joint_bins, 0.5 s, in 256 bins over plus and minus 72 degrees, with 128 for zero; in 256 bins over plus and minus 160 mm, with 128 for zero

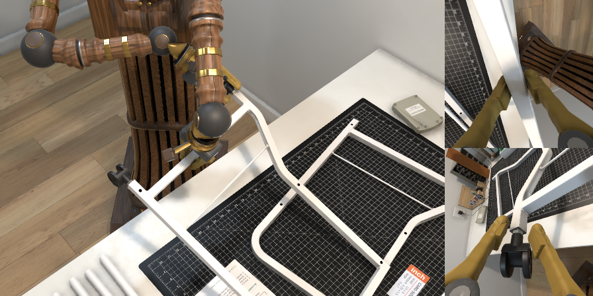R joints 67 4 90 106 32 45 106, 357 238 999, 25 82 -52, 29 -58 -77, 31. L joints 110 -11 -16 56 36 -74 130, 558 154 965, -26 -26 -93, -54 -75 37, 16. Torso joints 457. Camera 1299 251 1878, -65 -2 -76, -5 100 1

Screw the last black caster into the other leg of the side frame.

128 128 128 129 127 129 128 21 128 128 128 128 128 128 128 1 128
